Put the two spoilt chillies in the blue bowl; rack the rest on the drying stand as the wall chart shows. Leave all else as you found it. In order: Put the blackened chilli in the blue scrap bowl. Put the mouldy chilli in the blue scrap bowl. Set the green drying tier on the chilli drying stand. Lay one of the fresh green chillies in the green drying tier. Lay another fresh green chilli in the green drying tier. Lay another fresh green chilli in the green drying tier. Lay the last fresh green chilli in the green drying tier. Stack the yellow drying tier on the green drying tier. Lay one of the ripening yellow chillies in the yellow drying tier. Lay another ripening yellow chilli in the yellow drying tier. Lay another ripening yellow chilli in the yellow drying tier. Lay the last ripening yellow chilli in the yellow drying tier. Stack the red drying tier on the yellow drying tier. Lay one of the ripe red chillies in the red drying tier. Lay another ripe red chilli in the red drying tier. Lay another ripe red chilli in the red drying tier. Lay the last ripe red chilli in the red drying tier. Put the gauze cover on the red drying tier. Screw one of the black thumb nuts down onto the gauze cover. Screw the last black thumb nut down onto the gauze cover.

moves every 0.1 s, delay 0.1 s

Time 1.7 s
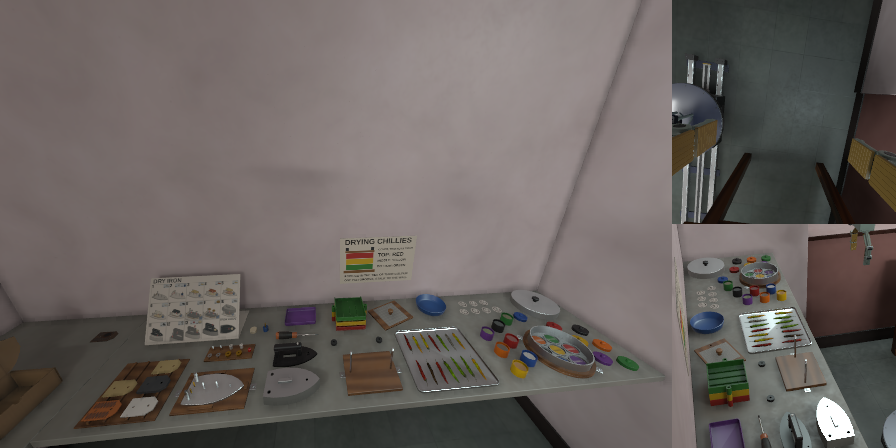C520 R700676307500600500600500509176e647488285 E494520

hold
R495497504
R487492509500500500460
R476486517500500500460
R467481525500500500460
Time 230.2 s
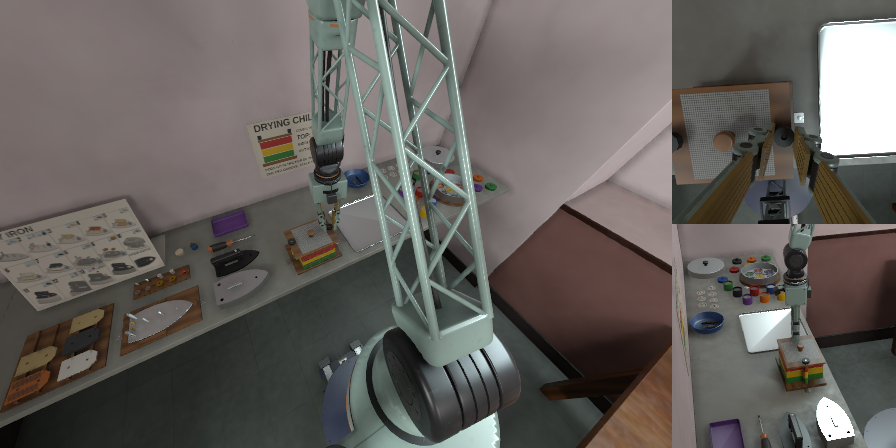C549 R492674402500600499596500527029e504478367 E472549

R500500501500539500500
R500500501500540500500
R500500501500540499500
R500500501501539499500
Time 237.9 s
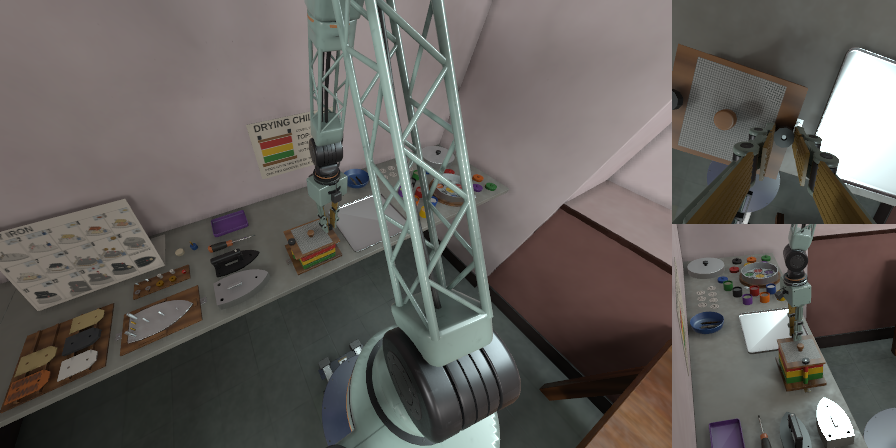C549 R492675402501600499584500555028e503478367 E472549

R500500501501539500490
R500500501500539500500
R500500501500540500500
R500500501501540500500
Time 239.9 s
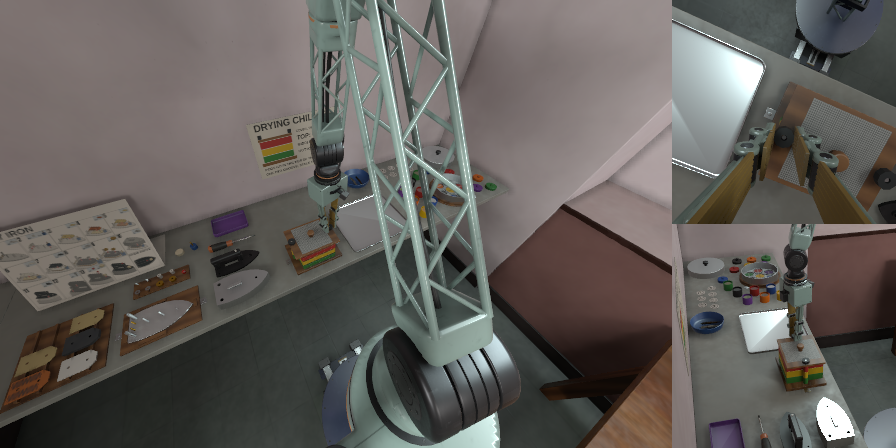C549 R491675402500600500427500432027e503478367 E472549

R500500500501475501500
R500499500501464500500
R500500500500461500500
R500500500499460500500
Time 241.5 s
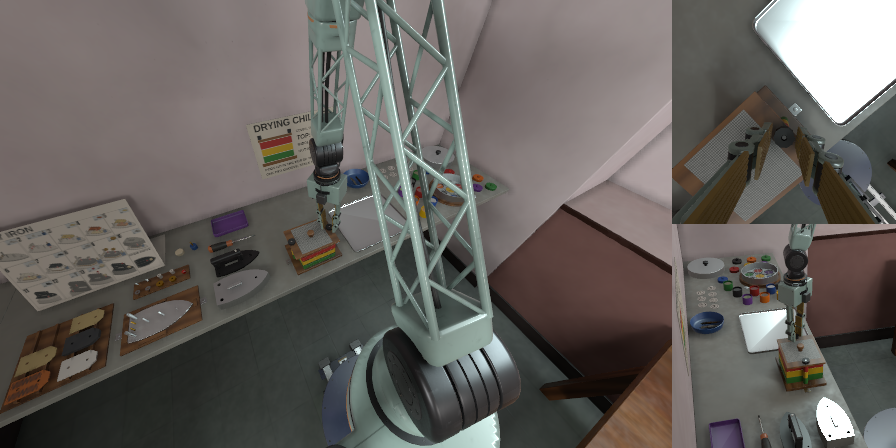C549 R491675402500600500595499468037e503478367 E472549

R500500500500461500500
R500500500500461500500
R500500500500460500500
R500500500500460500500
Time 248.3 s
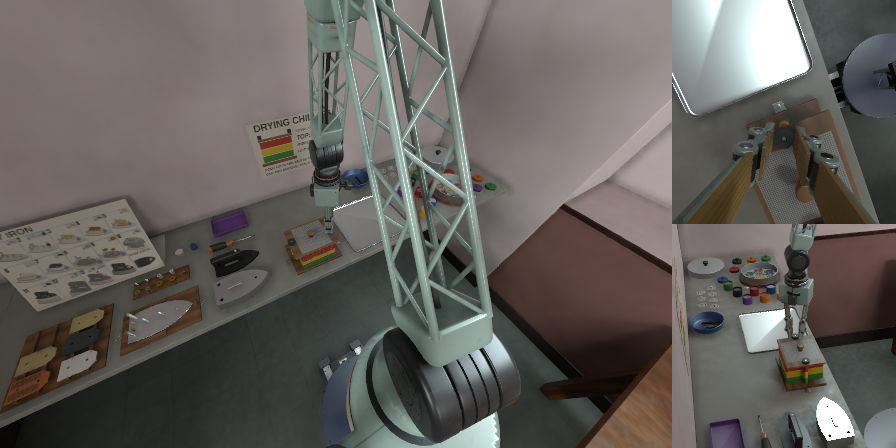C549 R492675402501600501492501400029e503478367 E472549

R499496501500523500500
R499496501500521501500
R499496501500513500500
hold
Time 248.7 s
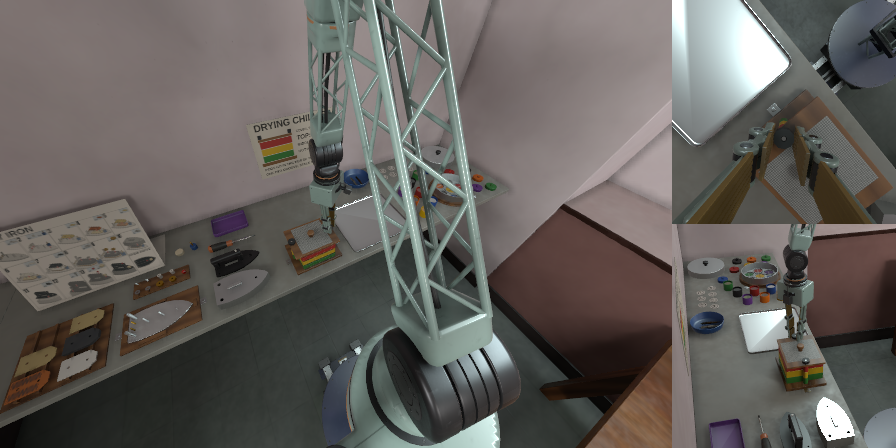C549 R492675401501600499460499408028e503479367 E472549

hold
hold
R500500500500500500500
hold
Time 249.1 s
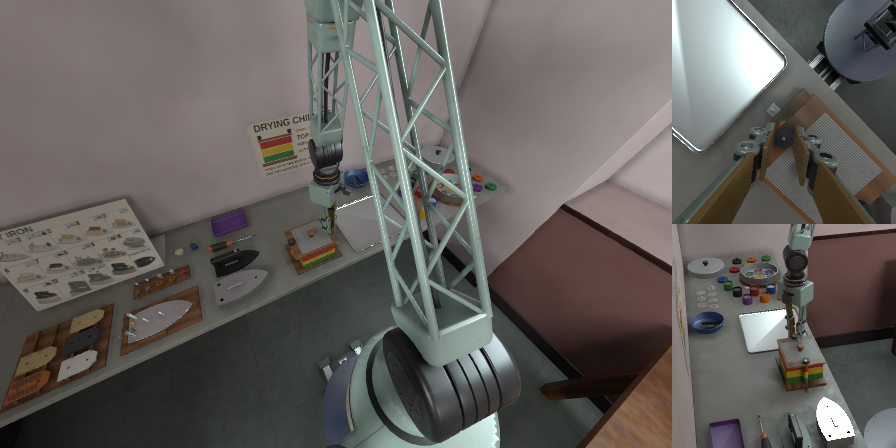C549 R492675401501600499456500410027e503478367 E472549

hold
hold
R500500500500500500513
hold
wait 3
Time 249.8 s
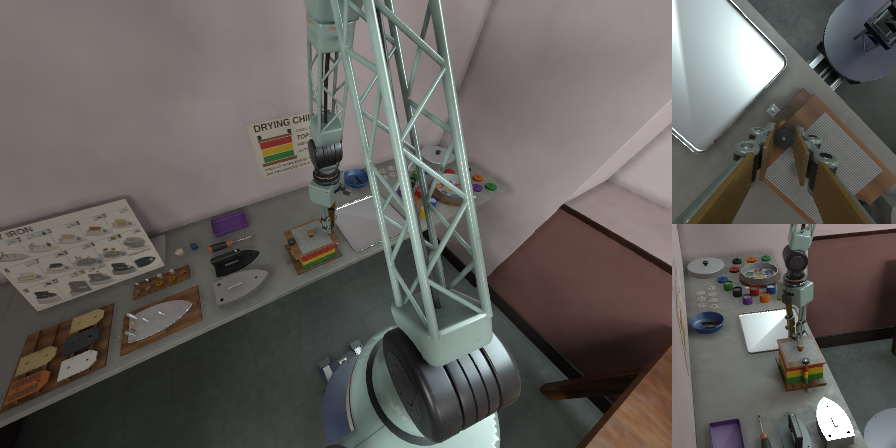C549 R492675402502600499456500410027e503479367 E472549

hold
hold
hold
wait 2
R500488500501499501500
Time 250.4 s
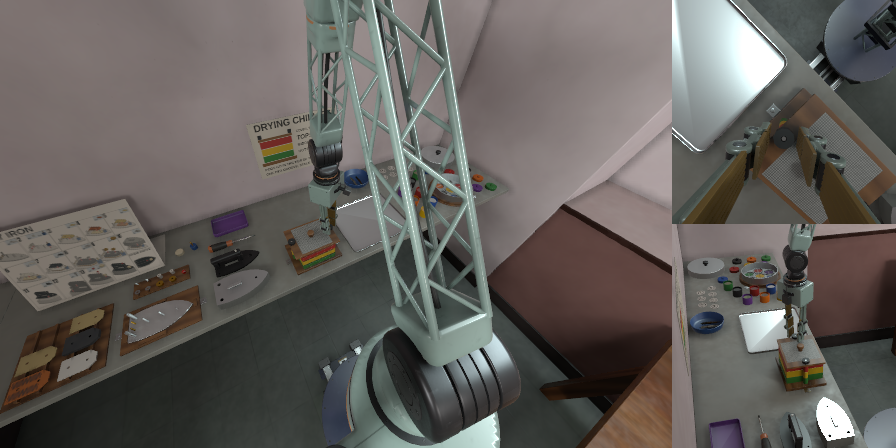C549 R492675402502600499456500410040e503479367 E472549

R500475502501499502500
R501462506
R501458513
R501461524
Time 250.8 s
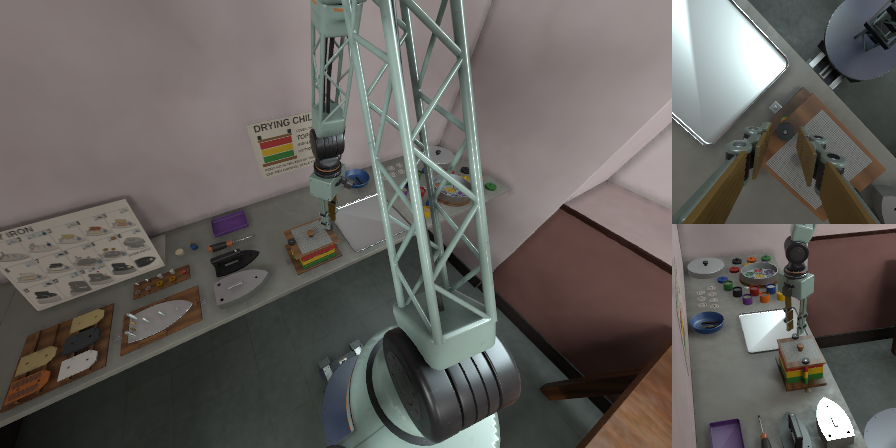C549 R492665403500600501457501410040e506472360 E472549

R502469534
R502479533
R502486523
R501493512
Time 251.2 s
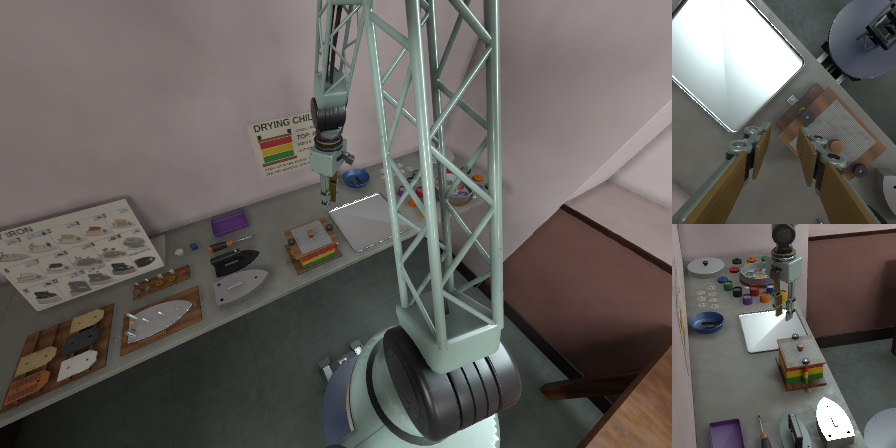C549 R493651415500600500457500410040e511467354 E472549

hold
hold
hold
hold
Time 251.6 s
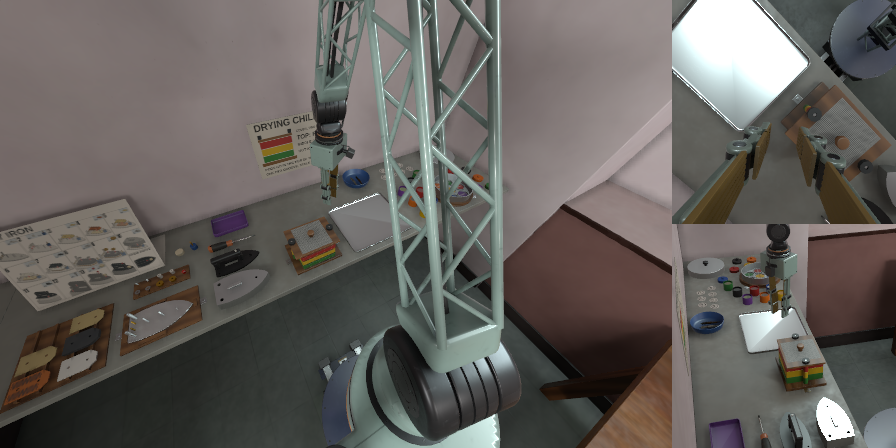C549 R493649418500600500457500410040e512467355 E472549

hold
hold
hold
hold
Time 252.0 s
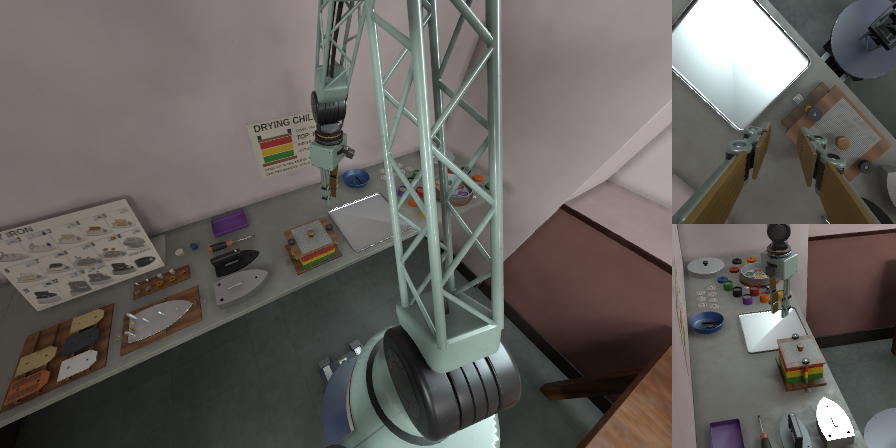C549 R493649418500600500457500410040e512467355 E472549

hold
hold
hold
hold
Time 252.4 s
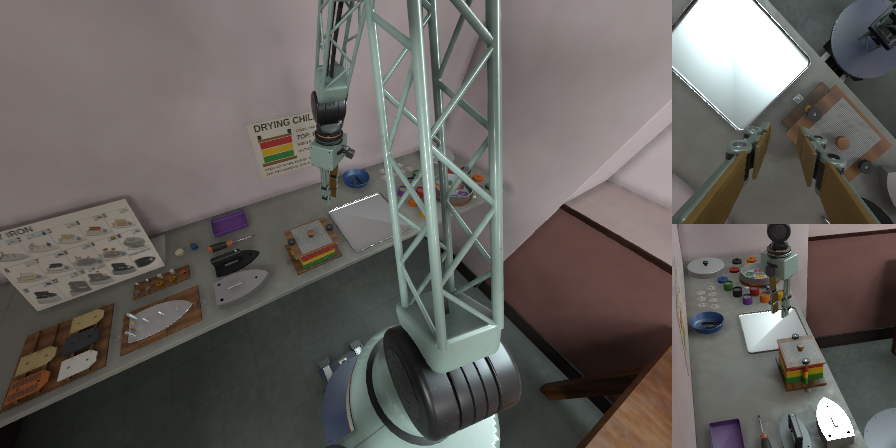C549 R493649418500600500457500410040e512467355 E472549

done
